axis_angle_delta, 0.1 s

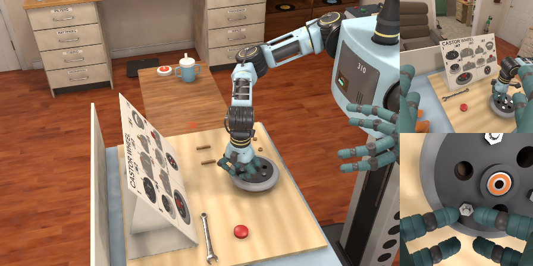R 450 12 59, 0 -1 -100, -75 66 -1, 13, tips 19 -15 109, 19 14 109, -19 14 109, -19 -14 109. L 334 346 445, 78 -56 -27, -55 -83 11, 112, tips 19 66 131, 19 -66 131, -19 -66 131, -19 66 131. Base. Camera 721 883 942, -14 -78 -62, -98 21 -4

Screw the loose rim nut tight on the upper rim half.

right position: -0.5 0.3 -0.3; rotation: 0.00 0.01 1.00 16.5; thumb: 0.0 0.0 0.0; index: 0.0 0.0 0.0; middle: 0.0 0.0 0.0; ring: 0.0 0.0 0.0
left position: 0.0 0.0 0.0; rotation: 0.76 -0.64 -0.13 0.1
base: 0.0 0.0 0.0
